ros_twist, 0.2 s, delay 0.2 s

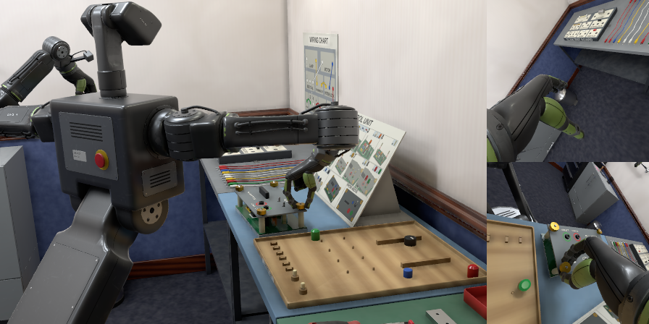R 400 -271 83, 1 0 -100, -22 98 0, 18, tips 13 29 124, 24 62 125, 7 62 125, -10 41 57, -22 41 51. L 300 500 321, -1 0 -100, -94 -35 1, 96, tips 15 12 123, 21 -106 124, 4 -106 125, -13 -107 122, -28 -104 102. Base. Camera -821 -1066 579, 75 61 -25, 62 -78 -5

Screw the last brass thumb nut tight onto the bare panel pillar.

right_twist: {linear: {x: -0.002, y: 0.001, z: -0.004}, angular: {x: 0.00, y: 0.01, z: -1.47}}
right_gripper: {position: 0.003}
right_thumb: {thumb_x: 0.000, thumb_y: 0.000, thumb_z: 0.000}
right_index: {index_x: 0.000, index_y: 0.000, index_z: 0.000}
right_middle: {middle_x: 0.000, middle_y: 0.000, middle_z: 0.000}
right_ring: {ring_x: 0.000, ring_y: 0.000, ring_z: 0.000}
right_little: {little_x: 0.000, little_y: 0.000, little_z: 0.000}
left_twist: {linear: {x: -0.002, y: 0.000, z: 0.001}, angular: {x: 0.00, y: 0.00, z: 0.00}}
left_gripper: {position: 0.096}
left_thumb: {thumb_x: 0.000, thumb_y: 0.000, thumb_z: 0.000}
left_index: {index_x: 0.000, index_y: 0.000, index_z: 0.000}
left_middle: {middle_x: 0.000, middle_y: 0.000, middle_z: 0.000}
left_ring: {ring_x: 0.000, ring_y: 0.000, ring_z: 0.000}
left_little: {little_x: 0.000, little_y: 0.000, little_z: 0.000}
cmd_vel: {linear: {x: 0.000, y: 0.000}, angular: {z: 0.00}}
